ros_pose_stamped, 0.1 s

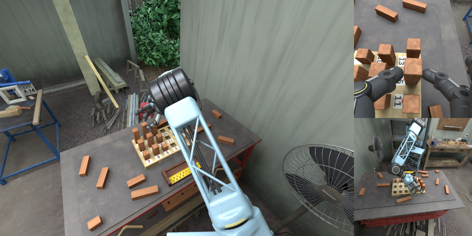R 738 374 169, -35 62 -70, 86 51 1, 32, tips 0 -29 176, 30 98 175, 0 26 178, -30 98 175. Base. Camera 25 202 822, 76 -1 -65, -2 -100 0
pose: {position: {x: 0.7384, y: 0.3735, z: 0.1693}, orientation: {x: -0.457, y: -0.802, z: -0.196, w: 0.331}}
gripper: {position: 0.0320}
thumb: {thumb_x: 0.0000, thumb_y: -0.0293, thumb_z: 0.1755}
index: {index_x: 0.0303, index_y: 0.0982, index_z: 0.1754}
middle: {middle_x: 0.0000, middle_y: 0.0260, middle_z: 0.1778}
ring: {ring_x: -0.0303, ring_y: 0.0981, ring_z: 0.1755}
base: {forward: 0.0000, left: 0.0000, turn_left: 0.000}

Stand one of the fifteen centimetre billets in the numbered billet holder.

pose: {position: {x: 0.7406, y: 0.3688, z: 0.1742}, orientation: {x: -0.451, y: -0.807, z: -0.199, w: 0.325}}
gripper: {position: 0.0533}
thumb: {thumb_x: 0.0000, thumb_y: -0.0395, thumb_z: 0.1755}
index: {index_x: 0.0303, index_y: 0.1158, index_z: 0.1641}
middle: {middle_x: 0.0000, middle_y: 0.0369, middle_z: 0.1778}
ring: {ring_x: -0.0303, ring_y: 0.1157, ring_z: 0.1641}
base: {forward: 0.0001, left: 0.0000, turn_left: 0.000}
